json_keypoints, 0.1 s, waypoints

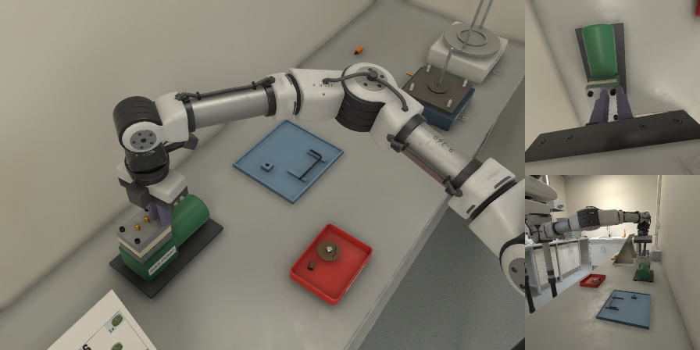R 818 189 146, -1 -1 -100, -100 -6 1, 14. Base. Camera 379 533 866, 36 -55 -75, -82 -57 3
{"arm": {"points": [819.0, 190.3, 265.5, 834.9, 190.5, 145.3, 800.7, 188.5, 145.7]}, "base": [0.0, 0.0, 0.000]}

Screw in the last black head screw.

{"arm": {"points": [820.3, 189.7, 266.0, 826.6, 204.1, 145.8, 810.2, 174.0, 146.3]}, "base": [-0.2, 0.1, 0.000]}
